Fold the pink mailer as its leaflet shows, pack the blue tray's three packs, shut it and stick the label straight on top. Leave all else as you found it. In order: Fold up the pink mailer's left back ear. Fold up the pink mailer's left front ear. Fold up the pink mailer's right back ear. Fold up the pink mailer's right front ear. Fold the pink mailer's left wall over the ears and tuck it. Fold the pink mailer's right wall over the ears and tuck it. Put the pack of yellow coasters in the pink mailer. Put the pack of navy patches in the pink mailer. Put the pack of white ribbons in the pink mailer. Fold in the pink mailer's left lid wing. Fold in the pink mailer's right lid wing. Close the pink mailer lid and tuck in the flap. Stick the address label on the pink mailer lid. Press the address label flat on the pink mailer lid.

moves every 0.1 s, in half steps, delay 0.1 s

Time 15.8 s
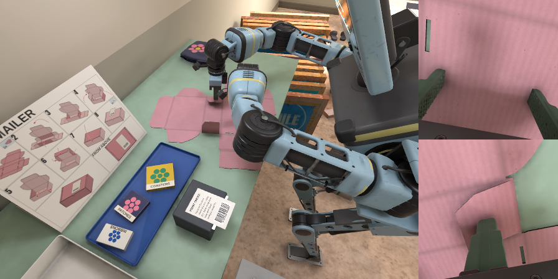C549 R507654451500600500510500600000e574605486 L532661417500600500511500599098e528598340

R548412546
R574450547
R594488547
R604514545
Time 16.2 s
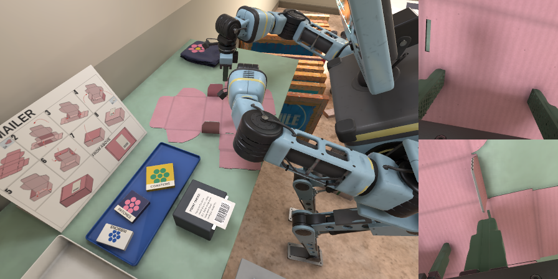C549 R517639459500600500510500600000e584597494 L532661417500600500511500599098e528598340

R607526542
R609530541e598518556
R609530541e606518550
R608532539e607518542
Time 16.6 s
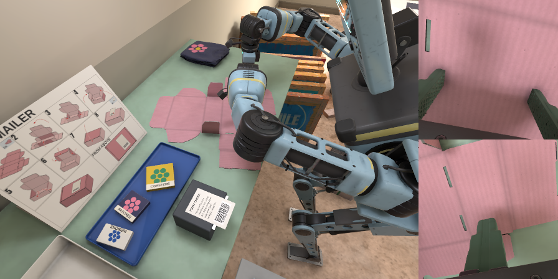C549 R543644469499600500510500600000e604600508 L532661417500600500511500599098e528598340

R601540538
R577564529
R548584518
R519568509
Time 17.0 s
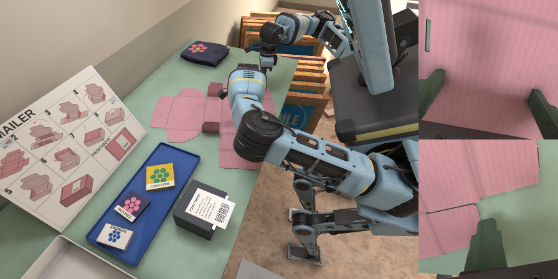C549 R562655476500600500510500600000e626606516 L532661417500600500511500599098e528598340

R503538503
R498516501
hold
hold
R500504489
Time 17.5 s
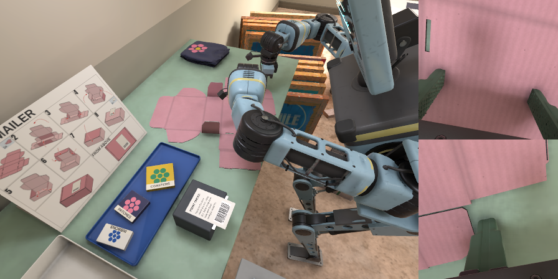C549 R563662477500600500510500600000e629609516 L532661417500600500511500599098e528598340

R500504480500502500500
R498502481
R497502488
R499498492
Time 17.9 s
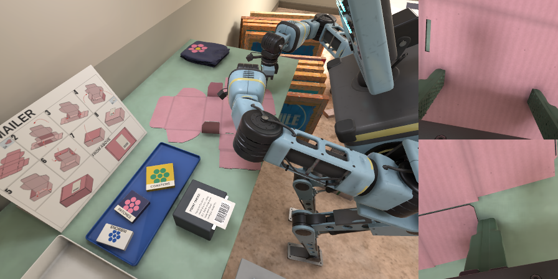C549 R564662474500600501511499599000e628609516 L532661417500600500511500599098e528598340

R499492492494498501500
R497482493481498502500
R495474494469500503500
R495470489462500504500
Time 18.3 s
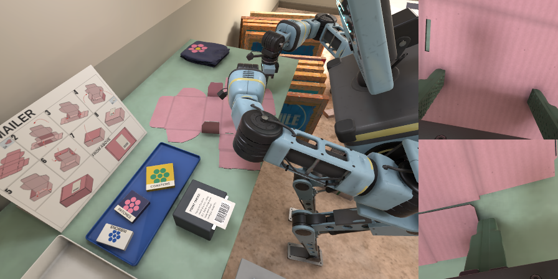C549 R564660474499600496510504599000e630609516 L531661417500600500511500599098e528598340

R495468485460500505500
R494470476467500504500
R494474468479500503500
R491478451506498499500e464484499
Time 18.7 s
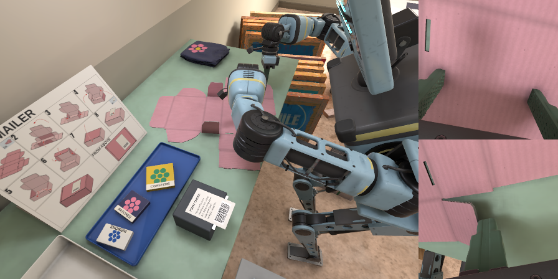C549 R564653472497595470510530595000e636609517 L531661417500600500511500599098e528598340

R491480441531498495500e424470493
R491484436546500495500
R493494435546502495500
R492508440530500498500
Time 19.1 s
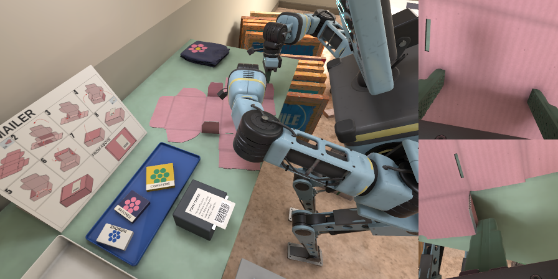C549 R562649460499599487510513599000e622604515 L531661416500600500511500599098e528598340

R492522444
R495536454
R494544463
R496544476e479512492
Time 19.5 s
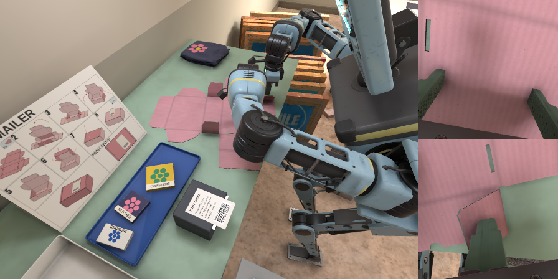C549 R561652447500600501510499599000e606602509 L531661416500600500511500599098e528598340

R497532488e489506494
R499480507e508488503
R508434523499500498500e526474510 Le498512501
R543440531498500490500e547478516
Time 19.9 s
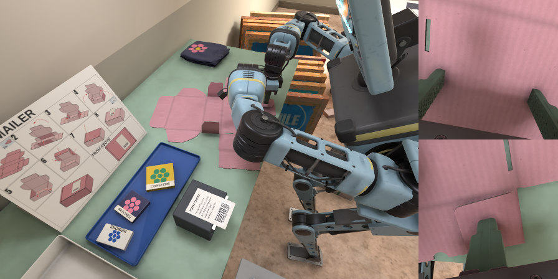C549 R561656444500600501510499600000e603603508 L531661416500600500511500599098e528598340

R576476531498500481500
R579496528498500481500
R561500523500500485500
R531502519500500489500
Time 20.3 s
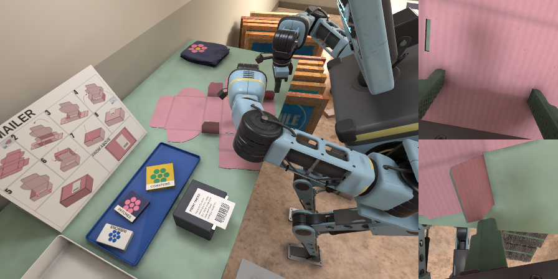C549 R572648450508600499510500599000e614601512 L531661416500600500511500599098e528598340

R500504515
R474500510
R457492506500500500500
R459484506500500504500
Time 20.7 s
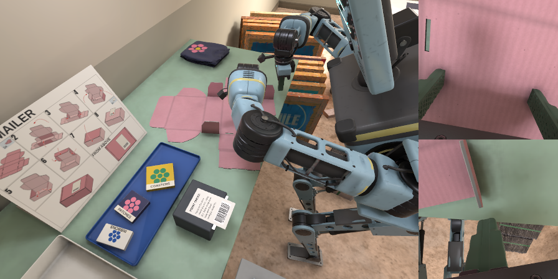C549 R575648454514599499510500600000e617602513 L531661416500600500511500599098e528598340

R465478505501500506500
R462476504501500508500e489482496
R456480505500500511500
R451486507501502513500
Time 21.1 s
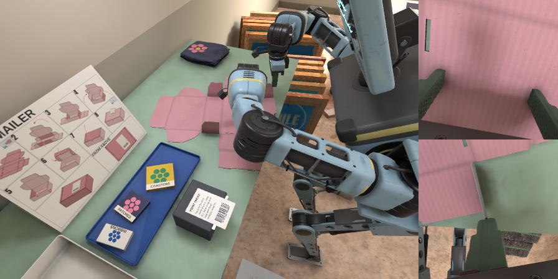C549 R568643454511599499510500600000e613599512 L531661417500600500511500599098e528598340

R448494506501500513500
R443500506501500513500
R442506507500500511500
R437516507
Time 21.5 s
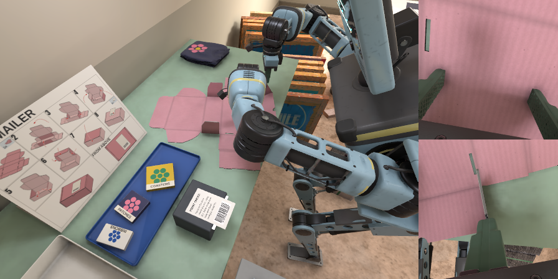C549 R558639455503600500510500599000e609598510 L531661416500600500511500599098e528598340

R438524508
R443534506e470506487
R452538506
R471536504
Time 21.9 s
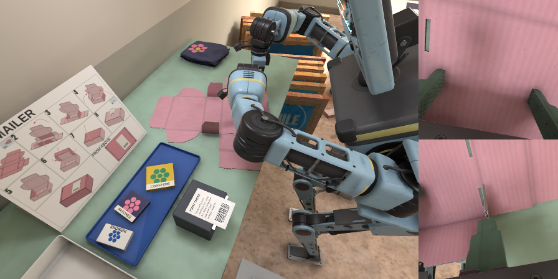C549 R546641457500600500510500599000e603598507 L531661416500600500511500599098e528598340

hold
hold
hold
R512478503500510496540
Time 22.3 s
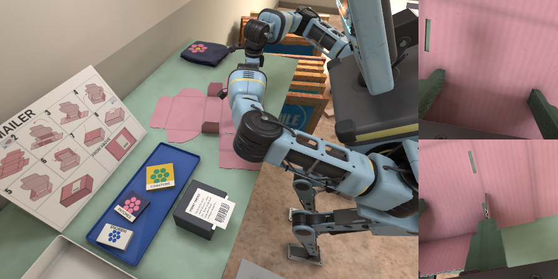C549 R542642457499600500510500599000e600598506 L531661416500600500511500599098e528598340

R515440504501524493540
R485442507504544494540
R455472507507562492540e460470470
R440492508508570490540e450476463
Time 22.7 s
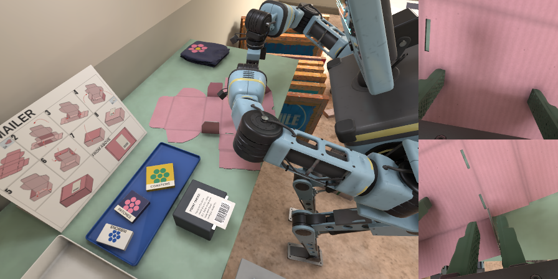C549 R543634458501600501523499597022e599595505 L531661416500600500511500599098e528598340

R438496508508570490540e446482459
R438498508507570490540e448486458
R437496507507570490538
R437496507507570490500e451482450
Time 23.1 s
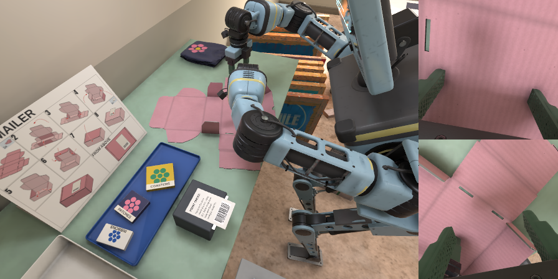C549 R529632459512599504572489568087e588590496 L531661416500600500511500599098e528598340

R437498507509570491500e453478445
R437498507509570491500e453482440
R439504506507568492500
R452538504506556493500
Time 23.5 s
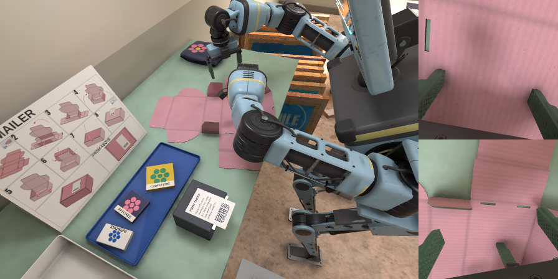C549 R516631460521598501596480521110e577587484 L531661416500600500511500599098e528598340

R467574504504540494500
R484580503503520497500
R498560501
R518526501
